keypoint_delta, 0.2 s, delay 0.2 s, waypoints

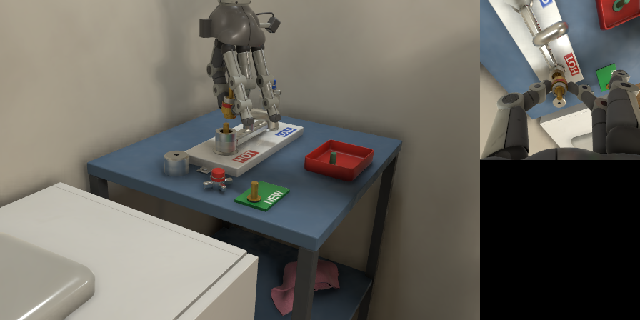R -7 244 882, 0 100 0, 52 0 -85, 26, tips 0 -27 176, 30 103 173, 0 23 178, -30 108 170. Base. Camera 369, 2 38 92, 100 -4 0

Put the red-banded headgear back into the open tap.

R493505504509500488493500512t500508497i500504497m500487496r500500500 B500500500
